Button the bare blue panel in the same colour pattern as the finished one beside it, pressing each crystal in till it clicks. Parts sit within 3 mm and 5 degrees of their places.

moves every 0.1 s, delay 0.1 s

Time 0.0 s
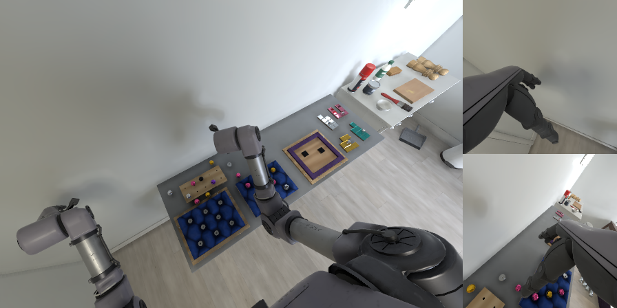C563 R507650340488599511574501567096t515488623i526605624m505606625r484606622l460602603e538647263 L353658268495599514597509476096t515512623i526395624m505394625r484394622l460398603e430644198

hold
Rm500498500
Rm500481499r501490501l500498501
Rm500456485r504458494l505476507
Rm500444462r505437467l511447495
Ri500499500m500458456r504448447l512439467
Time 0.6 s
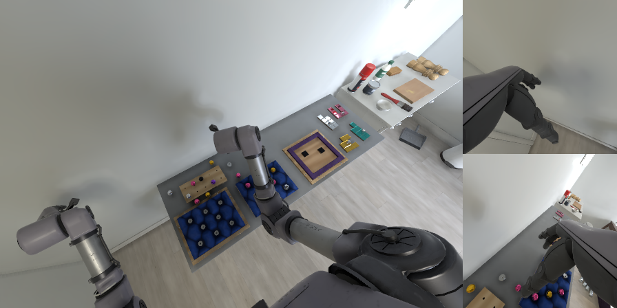C563 R507650340488599511574502567081t515488623i526605624m505562610r488564614l466576610e538647263 L353658268495599514597509476096t515512623i526395624m505394625r484394622l460398603e430644198

Rm500481468r501477456l507461453
Rr500496478l502489465
Ri500501500m500499494r500499493l499502485
Rm500500495r500500495l500501494
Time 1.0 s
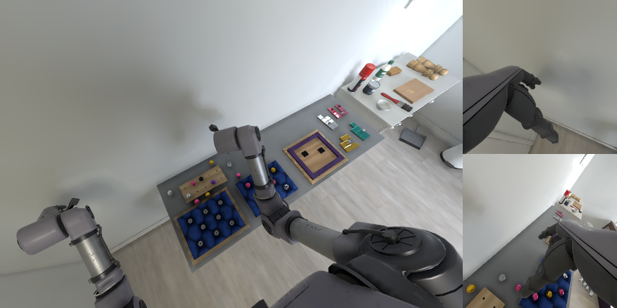C563 R507650340488599511574502567071t515488623i526604625m505543578r489540570l473537564e538647263 L353658268495599514597509476096t515512623i526395624m505394625r484394622l460398603e430644198

R501502499
R504509494498500499500
R510520485496500497500
R517532474494500496500
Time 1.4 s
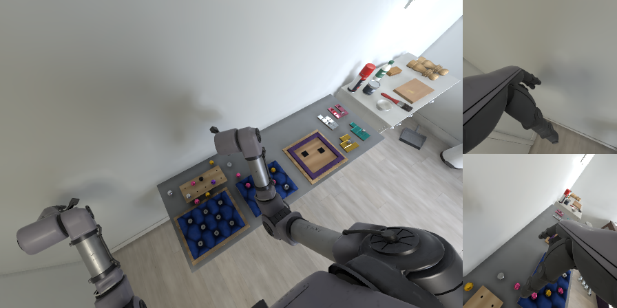C563 R508653338489599509574502567072t515488623i526605625m505543574r489540566l473538560e539648262 L353658268495599514597509476096t515512623i526395624m505394625r484394622l460398603e430644198

R523541464491500495500
R528546456490500494500
R533547449489500493500
R536546443488501492500
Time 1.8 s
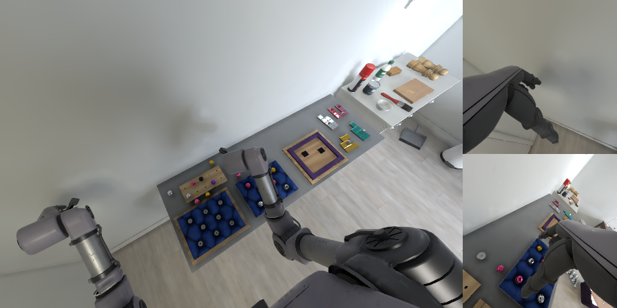C563 R519671321497600496575505566072t515488623i526605625m505543574r489540566l473538560e548653247 L353658268495599514597508476096t515512623i526395624m505394625r484394622l460398603e430644198

R537540443488501492500
R534532447488500493500
R530524454490500494500
R523516464493500495500
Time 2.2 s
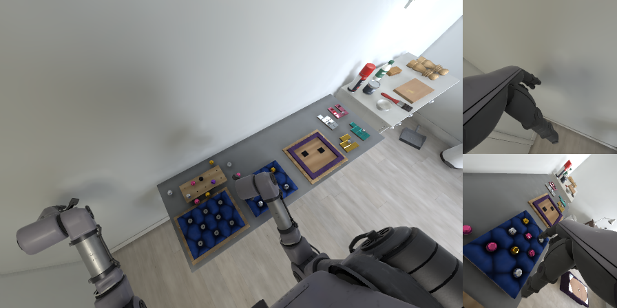C563 R535688296508597479576508565072t515488623i526605625m505543574r489540566l473538560e561653226 L353658268495599514597508476096t515512623i526395624m505394625r484394622l460398603e429644199

R515510475495500497500
R507504488
R502501498499500499500
hold
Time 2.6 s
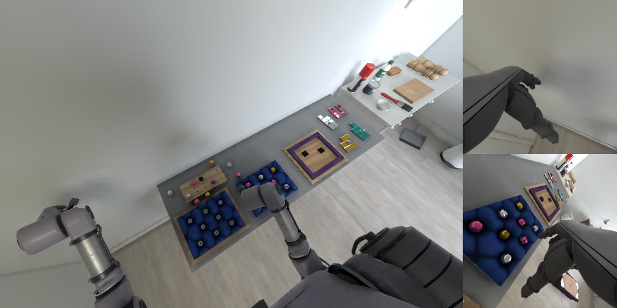C563 R541691287511596474576509564072t515488623i526605625m505543574r489540566l473538560e566651217 L353658268495599514597508476096t515512623i526395624m505394625r484394622l460398603e429644198

hold
hold
hold
R501500504502501500500
R505499509506502499500
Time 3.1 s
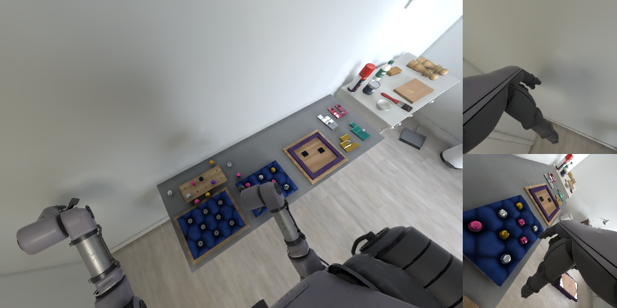C563 R541691287512596474576508564072t515488623i526605625m505543574r489540566l473538560e566651217 L353658268495599514597509476096t515512623i526395624m505394625r484394622l460398603e430644198

R508499516511503498500
R511498522515504497500
R514496528520505496500
R516492533524505496500
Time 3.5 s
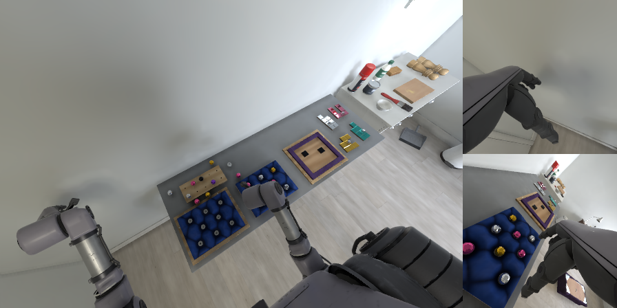C563 R545691296514599491580494560072t515488623i526605625m505543574r489540566l473538560e568651218 L353658268495599514597509476096t515512623i526395624m505394625r484394622l460398603e430644198

R517488537528504497500
R517483541531503497500
R515478543534501498500
R512472545537497500500
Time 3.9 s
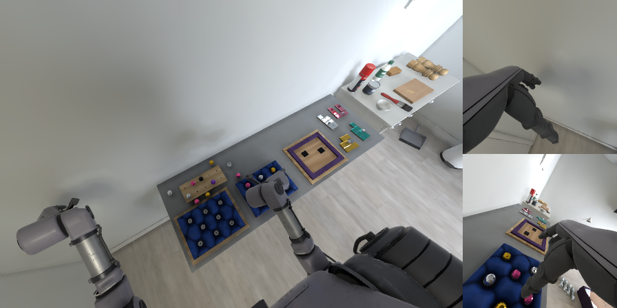C563 R552684315519593532582467547072t515488623i526605625m505543574r489540566l473538560e572651219 L353658268495599514597509476096t515512623i526395624m505394625r484394622l460398603e430644198

R508467544539493501500
R501462541539489503500
R493459537538483505500
R485458531536478506500
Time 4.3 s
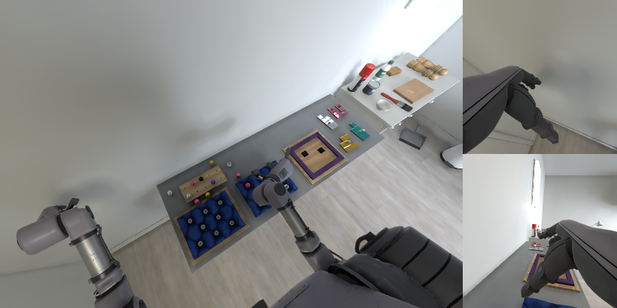C563 R554668335509561579579447532072t515488623i526605625m505543574r489540566l473538560e578651221 L353658268495599514597509476096t515512623i526395624m505394625r484394622l460398603e430644198

R476459524533473507500
R465458517529467507500
R457457508524464507500
R451459500519461506500
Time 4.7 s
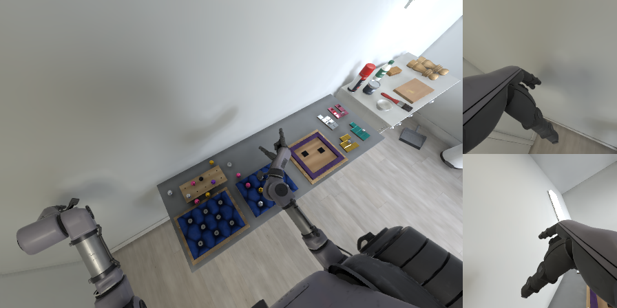C563 R537645345459514590568438541072t515488623i526605625m505543574r489540566l473538560e586649224 L353658268495599514597508476096t515512623i526395624m505394625r484394622l460398603e429644198

R450468492512460503500
R453479487504461500500
R457490483497462497500e508499509
R465501482491467494500e506499508
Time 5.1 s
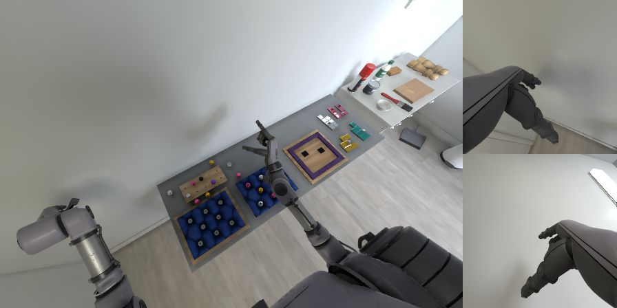C563 R517635340420506559542435563072t515488623i526605625m505543574r489540566l473538560e588649227 L353658268495599514597509476096t515512623i526395624m505394625r484394622l460398603e430644199

R472511483485472491500
R481517485481477489500
R490522488479483487500
R498524492479489486500
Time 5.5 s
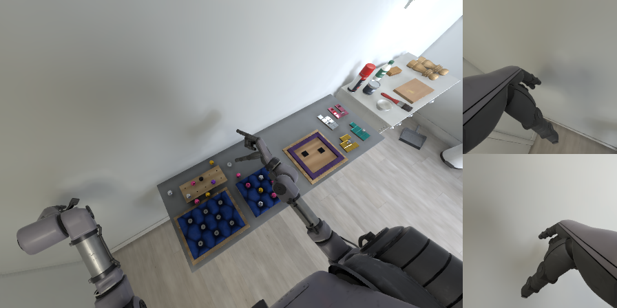C563 R506642331406528520504451587072t515488623i526605625m505543574r489540566l473538560e590649230 L353658268495599514597509476096t515512623i526395624m505394625r484394622l460398603e430644198

R504525495478495486500
R509524498479500486500
R514521500481504487500
R517518501483506488500
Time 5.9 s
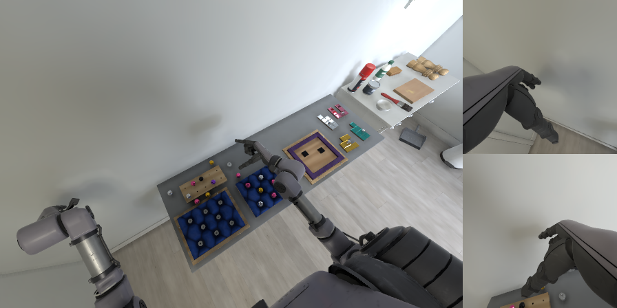C563 R510655329415552501493486599072t515488623i526605625m505543574r489540566l473538560e593648234 L353658268495599514597509476096t515512623i526395624m505394625r484394622l460398603e430644198

R517515502485508490500
R516512503488509491500
R515509503491508492500
R513507502493507494500
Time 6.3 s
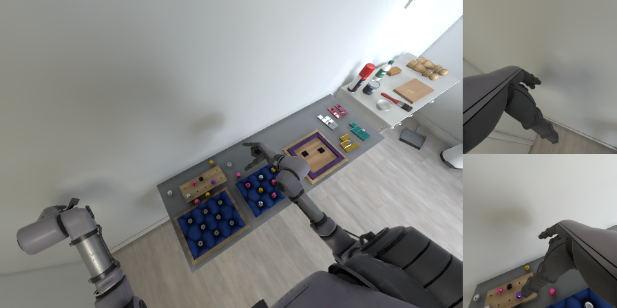C563 R517661330423564500504505600072t515488623i526605625m505543574r489540566l473538560e595648236 L353658268495599514597509476096t515512623i526395624m505394625r484394622l460398603e430644198

R510505501495505496500
R505503501497503498500
R502501501
R500500500499501499500
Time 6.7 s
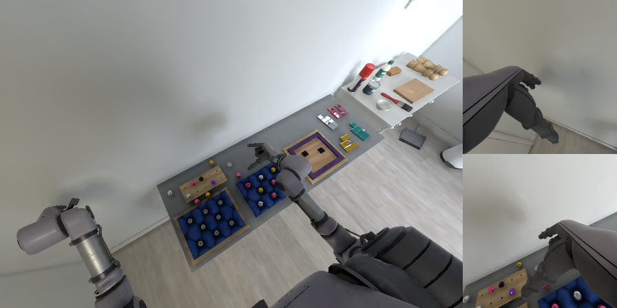C563 R520662330425567501510510599072t515488623i526605625m505543574r489540566l473538560e595647236 L353658268495599514597509476096t515512623i526395624m505394625r484394622l460398603e430644198

hold
hold
hold
B497504506
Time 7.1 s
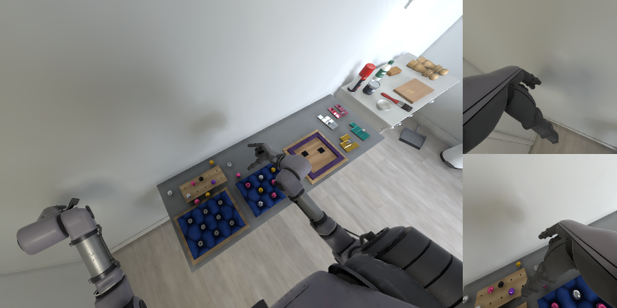C563 R520662330426567501511511599072t515488623i526605625m505543574r489540566l473538560e594648236 L353658268495599514597509476096t515512623i526395624m505394625r484394622l460398603e430644198

B491512518
R499501498 B483521534
B474530549
B468537559
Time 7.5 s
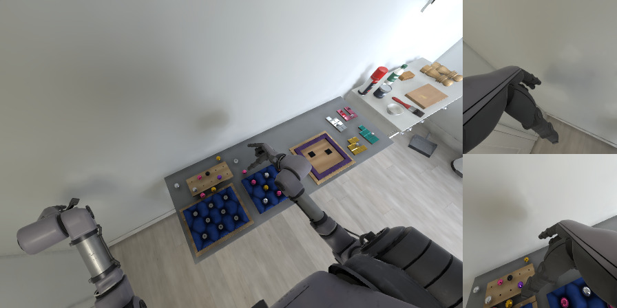C563 R520662331426567501511510599072t515488623i526605625m505543574r489540566l473538560e594648236 L353658269495599514597509476096t515512623i526395624m505394625r484394622l460398603e430644198

B465541566
B464542569
B465540566
B468536560
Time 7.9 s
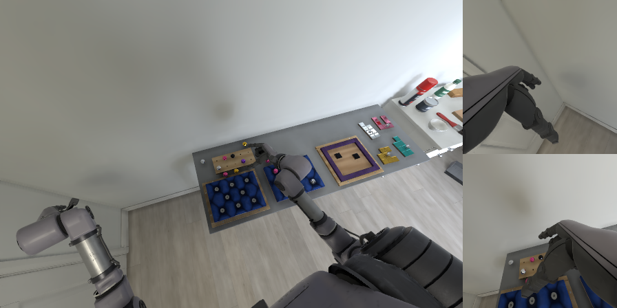C563 R520662330426567501511511599072t515488623i526605625m505543574r489540566l473538560e594648236 L353658268495599514597508476096t515512623i526395624m505394625r484394622l460398603e430644198

B475529548
B483520533
B491511518
hold
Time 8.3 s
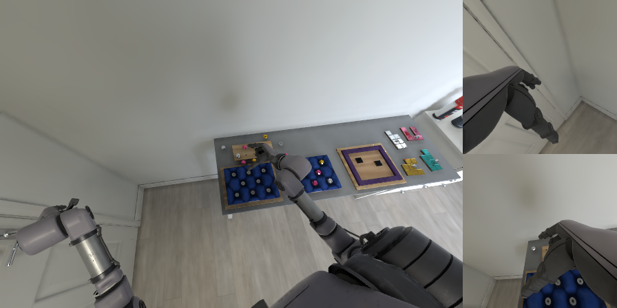C563 R520663330426567501511511599072t515488623i526605625m505543574r489540566l473538560e594648236 L353658268495599514597509476096t515512623i526395624m505394625r484394622l460398603e430644198

hold
hold
hold
hold
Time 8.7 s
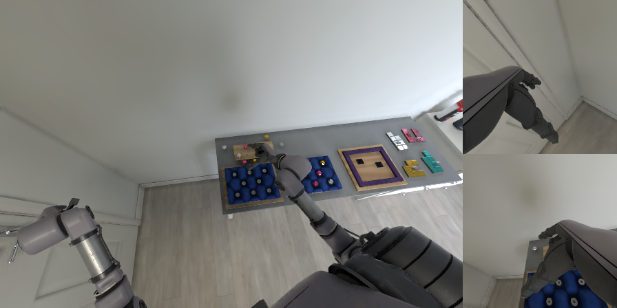C563 R520662330426567501511510599072t515488623i526605625m505543574r489540566l473538560e594648236 L353658268495599514597509476096t515512623i526395624m505394625r484394622l460398603e430644198

hold
hold
R500502500 L500502500
R500507500e500507500 L500507500e500507500
R500513500e500514500 L500514500e500514500
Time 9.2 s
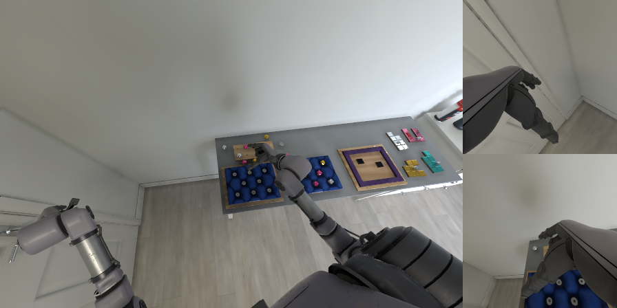C563 R520663330426567501511511599072t515488623i526605625m505543574r489540566l473538560e594648236 L353659268495599514597509476096t515512623i526395624m505394625r484394622l460398603e430644198

R500519500e500519500 L500519500e500519500
R500524500e499520499 L500524500e501521499
R500525500e499521498 L500525500e501522499
R500522500e499521499 L500523499e501521499
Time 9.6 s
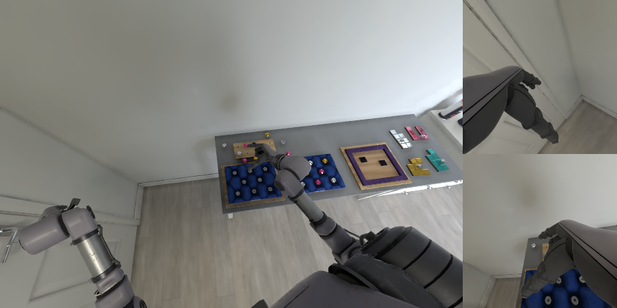C563 R520664330426567501511511599072t515488623i526605625m505543574r489540566l473538560e594649236 L353660268495599514597508476096t515512623i526395624m505394625r484394622l460398603e430645198

R500521500e500521500 L500521500e500521500
R500519500e500520500 L500519500e500520500
R500518500e500519500 L500518500e500519500
R500518500e500519500 L500518500e500519500
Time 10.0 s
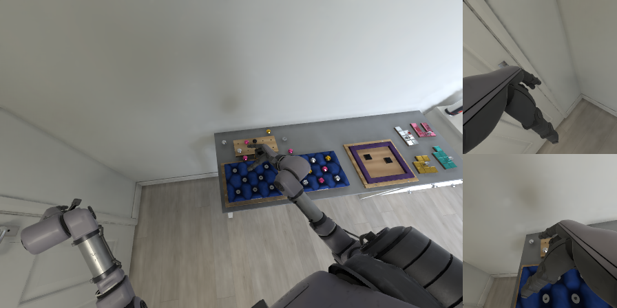C563 R520664330426567501511511599072t515488623i526605625m505543574r489540566l473538560e594648235 L353660268495599514597509476096t515512623i526395624m505394625r484394622l460398603e430644198

R500519500e500520500 L500519500e500520500
R500520500e500520500 L500520500e500520500
R500520500e500520500 L500520500e500520500
R500517500e501520501 L500517500e499520501
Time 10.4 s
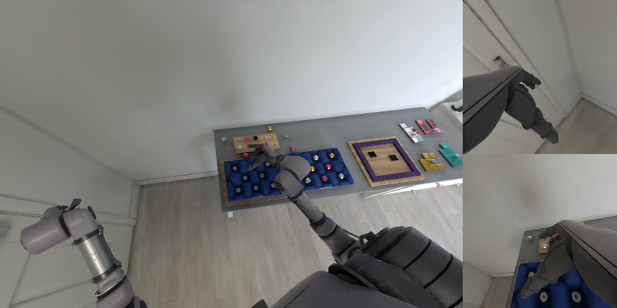C563 R520664330426567501511511599072t515488623i526605625m505543574r489540566l473538560e594649235 L353660268495599514597509476096t515512623i526395624m505394625r484394622l460398603e430645198

R500511500e502518503 L500512500e498518501
R500505500
hold
hold
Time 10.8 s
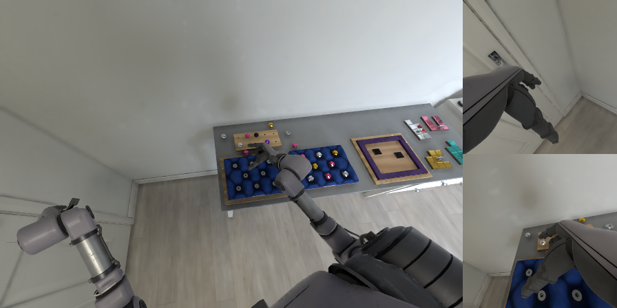C563 R520662330426567501511511599072t515488623i526605625m505543574r489540566l473538560e594648236 L353658268495599514597508476096t515512623i526395624m505394625r484394622l460398603e429644198

hold
hold
R493507511500499499500t500501500i500499500
R486513523500499497500t500504501i500495501
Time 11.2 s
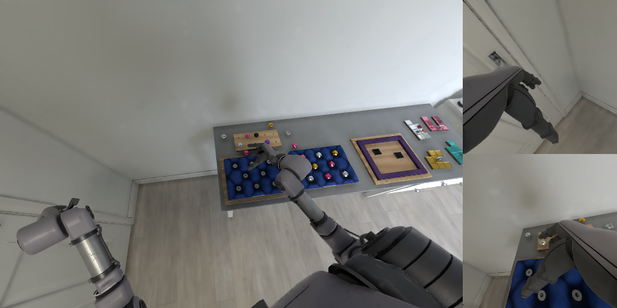C563 R520663331426567501511511599071t515488623i526605625m505543574r489540566l473538560e592649238 L353658268495599514597509476096t515512623i526395624m505394625r484394622l460398603e430644199

R479517533500499496500t500508501i499492501
R476520538500498494500t500510501i499490501
R476521540500498494500t500511500i499490500
R475522541501498494500t500511500i499490500
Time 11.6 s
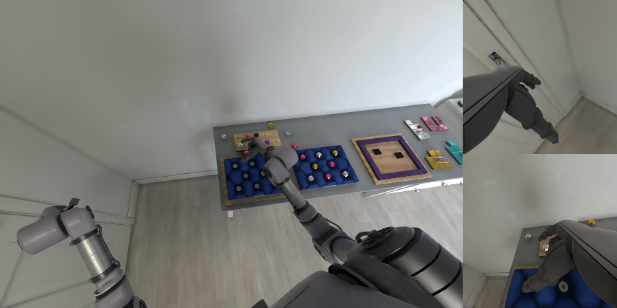C563 R511671346431572499508510599057t515497624i525595626m505543574r489540566l473538560e574653250 L353658268495599514597509476096t515512623i526395624m505394625r484394622l460398603e430644198

R475522541501498493500t500511500i499490500
R475522541501498493500t500511500i499490500
R475522541501498494500t500511500i499489500
R476522539500499495500t500511500i499489500
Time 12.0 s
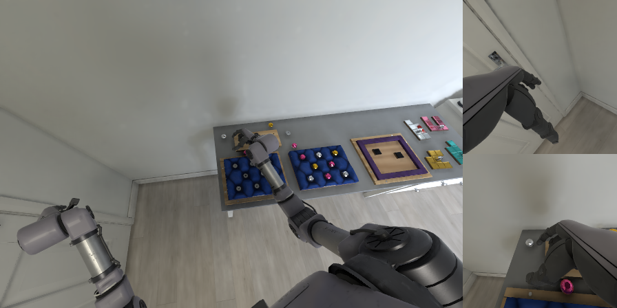C563 R502680361437577497506509599040t515509624i524584626m505543574r489540566l473538560e561651262 L353658268495599514597509476096t515512623i526395624m505394625r484394622l460398603e430644198

R482517530500500496500t500511499i499489498m500500499r500500499l500500499
R487512521t500497500i500499500m500500501r500499500
R494507511501500499500t500497500i500499500r500499500
R498503505t500499501m500500501r500500501
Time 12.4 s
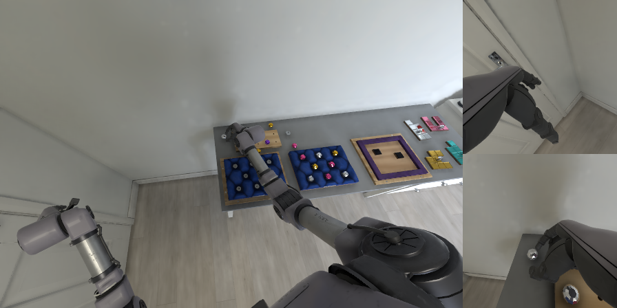C563 R493687375441581495505509599023t515520624i523572625m505543574r489540566l473538559e548645275 L353658268495599514597509476096t515512623i526395624m505394625r484394622l460398603e430644198

R500502503t500509499i499491498m500500499r500501500
Rt502527494i498475492m500500497r500501498l500500498
R500500500t500501500i500502501m500500499r500500499l500500501 L500500500
Rm500500501r500500501l500500501
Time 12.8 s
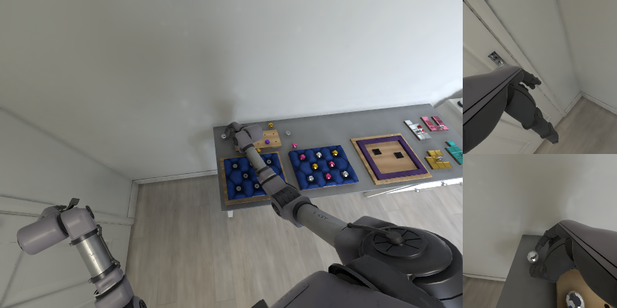C563 R492688376441581496504508600012t516526623i522563623m505543574r489540566l473538559e547644277 L353658268495599514597509476096t515512623i526395624m505394625r484394622l460398603e430644198

Rt499487503i501515504r500500501
hold
R499501501
R495503504
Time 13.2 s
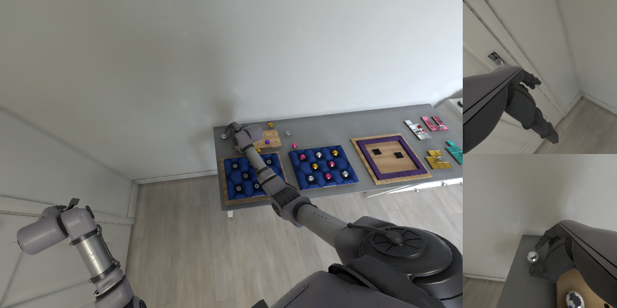C563 R492688376441581496505508600022t515520625i523572626m505543574r489540566l473538559e547644277 L353658268495599514597509476096t515512623i526395624m505394625r484394622l460398603e430644198

R492504507
R492508507
R496512504t500504500i500498500
R499512501t500507500i500495500
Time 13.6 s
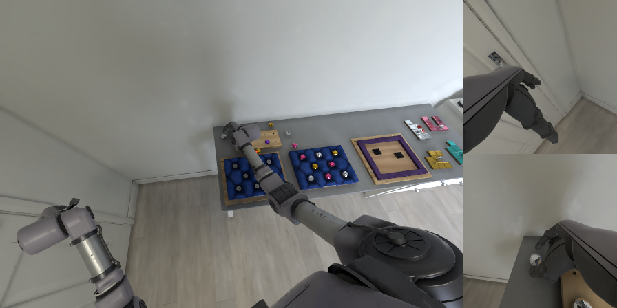C563 R489691379441581496504508600023t515520625i523572626m505543574r489540566l473538559e544642280 L353658268495599514597509476096t515512623i526395624m505394625r484394622l460398603e430644198

R500509500t500507500i500495500
R499505500t500506500i500494500
Rt500505500i500494500
Rt500502499i500497499
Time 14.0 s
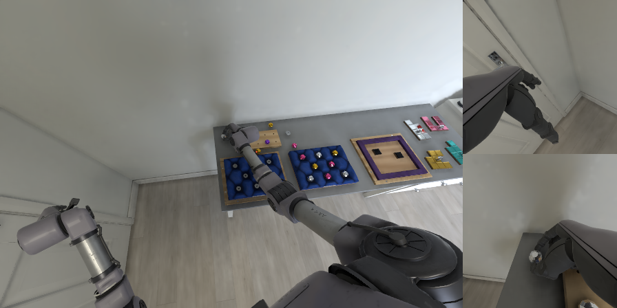C563 R489694379441581496504508600013t515527625i522567626m505543574r489540566l473538559e543641280 L353658268495599514597509476096t515512623i526395624m505394625r484394622l460398603e430644198

Rt500507498i499494498m500500497r500500498l500500498
R500501500r500500497
Rt501508498i499493498m500500497l500500497
R500498500m500500497r500500497
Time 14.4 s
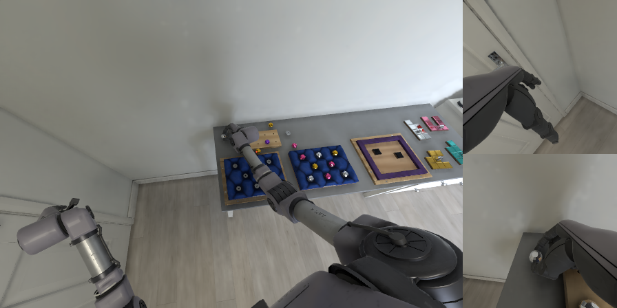C563 R489695379441581496505508600011t514528624i522565625m505543572r489540564l473538558e543641280 L353658268495599514597509476096t515512623i526395624m505394625r484394622l460398603e430644198

R501488500m500500497r500500497l500500498
R502476499m500500497l500500498
R510470492500501500500m500500497r500500497l500500498
R520472483500502500500
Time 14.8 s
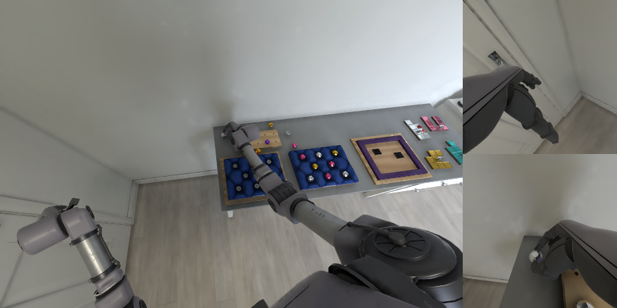C563 R489689379441581496505508600011t514529624i522565625m505543569r489540561l473538556e544642279 L353658268495599514597509476096t515512623i526395624m505394625r484394622l460398603e430644198

R530480474500503500500m500500497r500501498l500501498
R535489469500503500500
R536496468499503500500
R536499469499503500500m500501499r500501499l500501499
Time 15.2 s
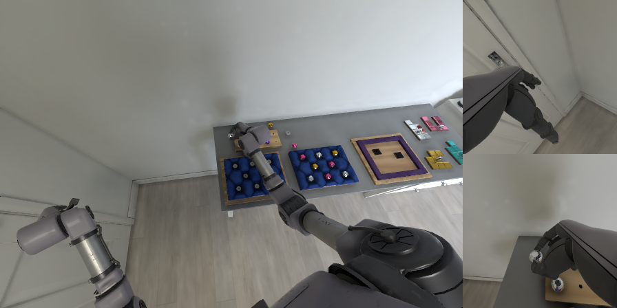C563 R503680367442581499510508599011t514529624i522565625m505544565r488541558l473539553e560650265 L353658268495599514597508476096t515512623i526395624m505394625r484394622l460398603e429644198

R537500468500503501500
R537501467500503501500
R537502467500503500500
R535501470500502500500
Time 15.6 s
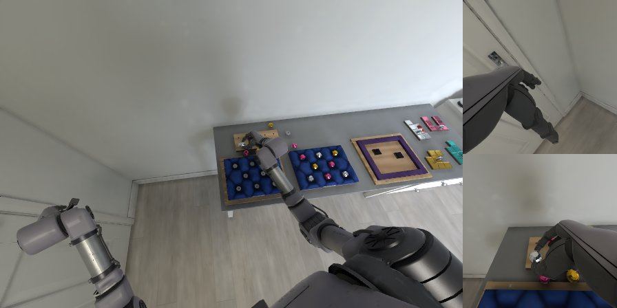C563 R517680355441581502514508599011t514529624i522565625m505544564r488542557l472539552e574652254 L353658268495599514597508476096t515512623i526395624m505394625r484394622l460398603e430644198

R527501476
R518501485499501500500
R510501492
R505501496500500500500
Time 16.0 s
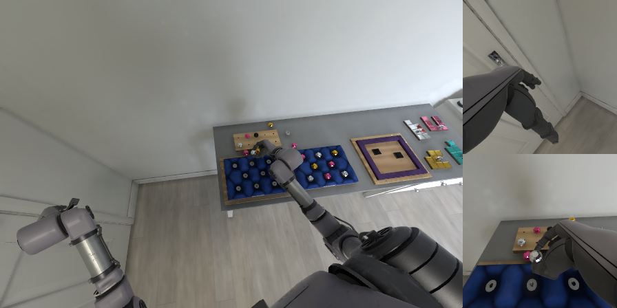C563 R530680344442581503517508598011t514529624i522565625m505544564r488542557l472539552e592649245 L353658268495599514597508476096t515512623i526395624m505394625r484394622l460398603e430644198

hold
hold
hold
Rt502507499
hold
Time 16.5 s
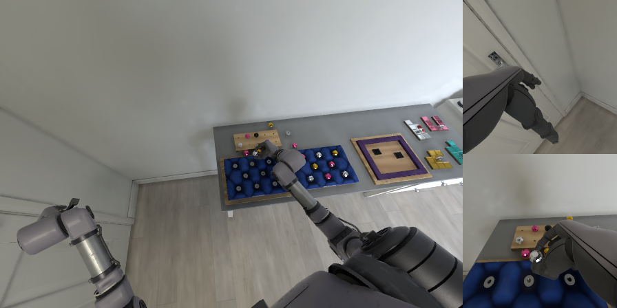C563 R531680343441581503517508598011t514529624i522565625m505544564r488542557l472539552e593648244 L353658268495599514597509476096t515512623i526395624m505394625r484394622l460398603e430644198

hold
hold
R497503491499500501500
R493506482499500502500
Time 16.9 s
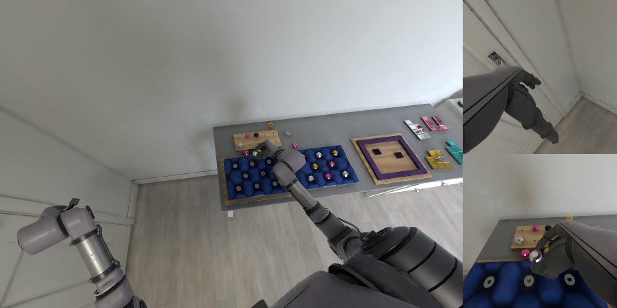C563 R531680343441581503517508598012t515528624i522565625m505544564r488542557l472539552e593648244 L353658268495599514597509476096t515512623i526395624m505394625r484394622l460398603e430644198

R492508479499500502500
R493509482499500502500
R496510489
R499510496
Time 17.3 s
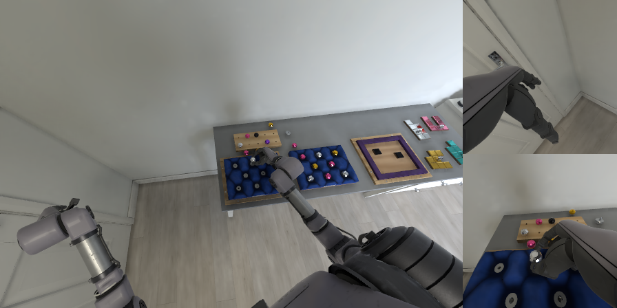C563 R527684335439579502517510598012t515528625i522565625m505544564r488542557l472539552e589650235 L353658268495599514597509476096t515512623i526395624m505394625r484394622l460398603e430644198

R500510500
R500508501
R500504500
hold
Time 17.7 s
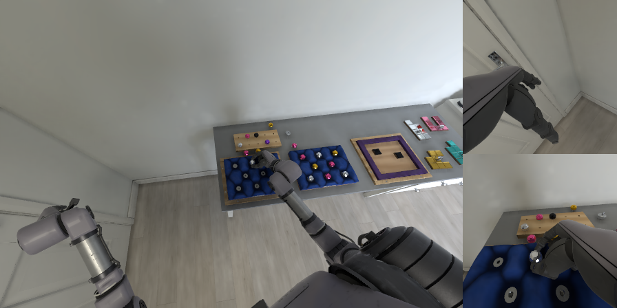C563 R527688334439579502517510598012t515528625i522565625m505544564r488542557l472539552e588650234 L353658268495599514597509476096t515512623i526395624m505394625r484394622l460398603e430644198

hold
Rt502505499i500494499
Rt501502500i500498500
Rt500499500i500501500
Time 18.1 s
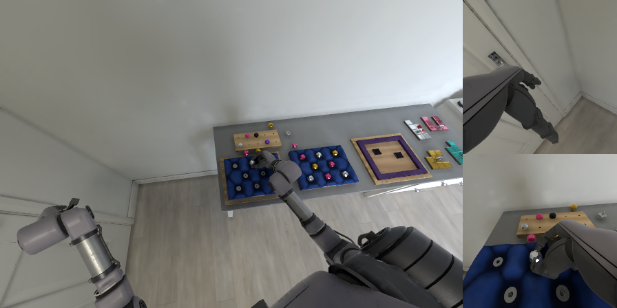C563 R527688334439579502517510598012t515528625i522566626m505544564r488542557l472539552e588650234 L353658268495599514597509476096t515512623i526395624m505394625r484394622l460398603e430644198

hold
Rt499499500
Rt499498500i500501500
Rt499496500i500503500
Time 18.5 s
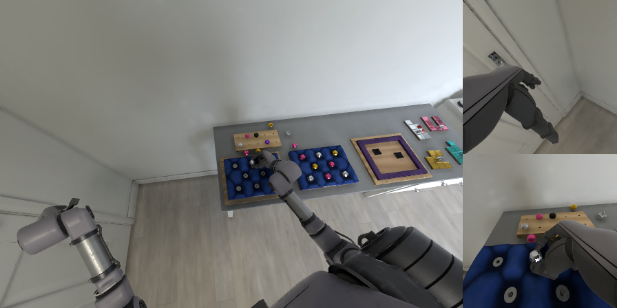C563 R527688334439579502517510598013t515528625i522568626m505544564r488542557l472539552e588650234 L353658268495599514597509476096t515512623i526395624m505394625r484394622l460398603e430644198

Rt499495500
Rt499495500
Rt499495500i500502500
R500499500t499494501i500503500
